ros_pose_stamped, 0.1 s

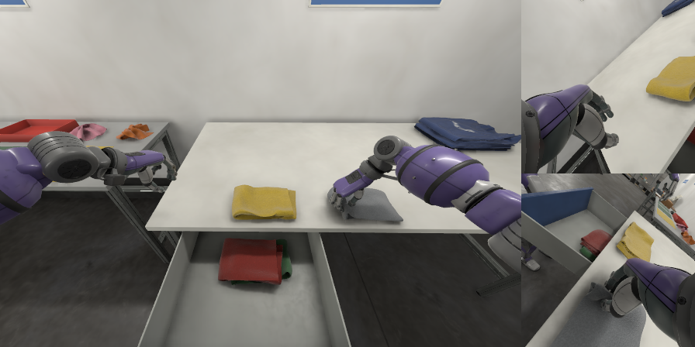R 557 -284 827, 0 -18 -98, -3 98 -18, 7, tips 16 38 123, 24 60 125, 7 60 125, -10 43 56. L 552 278 943, 16 -5 -99, -93 34 -17, 32, tips 15 -23 124, 23 -70 126, 6 -71 125, -10 -40 66. Base. Head 0 40. Camera 181 0 1290, 76 0 -65, 0 -100 0
right_pose: {position: {x: 0.5567, y: -0.2844, z: 0.8265}, orientation: {x: -0.016, y: 0.996, z: -0.088, w: 0.000}}
right_gripper: {position: 0.0075}
right_thumb: {thumb_x: 0.0155, thumb_y: 0.0378, thumb_z: 0.1228}
right_index: {index_x: 0.0238, index_y: 0.0601, index_z: 0.1250}
right_middle: {middle_x: 0.0067, middle_y: 0.0604, middle_z: 0.1247}
right_ring: {ring_x: -0.0099, ring_y: 0.0434, ring_z: 0.0556}
left_pose: {position: {x: 0.5520, y: 0.2785, z: 0.9428}, orientation: {x: -0.572, y: 0.816, z: -0.069, w: 0.051}}
left_gripper: {position: 0.0323}
left_thumb: {thumb_x: 0.0150, thumb_y: -0.0232, thumb_z: 0.1245}
left_index: {index_x: 0.0234, index_y: -0.0703, index_z: 0.1258}
left_middle: {middle_x: 0.0064, middle_y: -0.0706, middle_z: 0.1250}
left_ring: {ring_x: -0.0100, ring_y: -0.0402, ring_z: 0.0660}
base: {forward: 0.0000, left: 0.0000, turn_left: 0.000}
head: {pan: 0.001, tilt: 0.701}

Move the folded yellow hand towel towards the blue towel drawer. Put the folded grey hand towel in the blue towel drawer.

right_pose: {position: {x: 0.5568, y: -0.2881, z: 0.8458}, orientation: {x: -0.011, y: 0.996, z: -0.083, w: -0.003}}
right_gripper: {position: 0.0000}
right_thumb: {thumb_x: 0.0174, thumb_y: 0.0558, thumb_z: 0.1157}
right_index: {index_x: 0.0221, index_y: 0.0495, index_z: 0.1210}
right_middle: {middle_x: 0.0059, middle_y: 0.0505, middle_z: 0.1204}
right_ring: {ring_x: -0.0099, ring_y: 0.0435, ring_z: 0.0556}
left_pose: {position: {x: 0.5521, y: 0.2784, z: 0.9428}, orientation: {x: -0.572, y: 0.816, z: -0.068, w: 0.051}}
left_gripper: {position: 0.0324}
left_thumb: {thumb_x: 0.0149, thumb_y: -0.0232, thumb_z: 0.1245}
left_index: {index_x: 0.0233, index_y: -0.0703, index_z: 0.1258}
left_middle: {middle_x: 0.0064, middle_y: -0.0710, middle_z: 0.1252}
left_ring: {ring_x: -0.0100, ring_y: -0.0402, ring_z: 0.0654}
base: {forward: -0.0001, left: 0.0000, turn_left: 0.000}
